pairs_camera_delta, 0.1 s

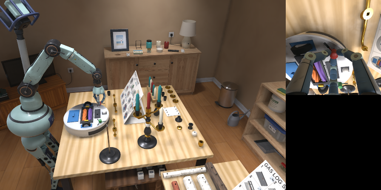R -356 57 1710, -4 86 51, 88 27 -40, 17, tips 0 -15 147, 15 9 147, -15 9 148. Base. Camera 1080, 2 -85 -53

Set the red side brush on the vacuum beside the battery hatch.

position x=+0 y=+4 z=+3 rotation rx=-0.4 ry=+0.2 rz=-0.4 grip=-15 thumb thumb_x=+0 thumb_y=+4 thumb_z=-2 index index_x=-9 index_y=-4 index_z=-4 middle middle_x=+9 middle_y=-4 middle_z=-4 | base forward=+0 left=+0 turn_left=+0.0
